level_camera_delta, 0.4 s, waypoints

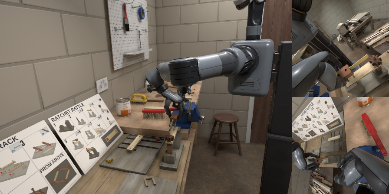R 222 328 1123, 12 29 -95, -67 73 14, 23, tips 17 27 123, 25 67 125, 6 67 124, -14 67 121. L 125 378 935, 1 100 -1, -95 1 32, 26, tips 17 -26 123, 25 -68 124, 6 -68 124, -13 -42 56. Base. Camera 538, -1 28 96, 100 5 0

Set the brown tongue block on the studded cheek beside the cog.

R500500500500500500501t500501500i500500500m500500500r500501500 L500504501500501500485t504470489i499515496m500516494r500500500 B500500500
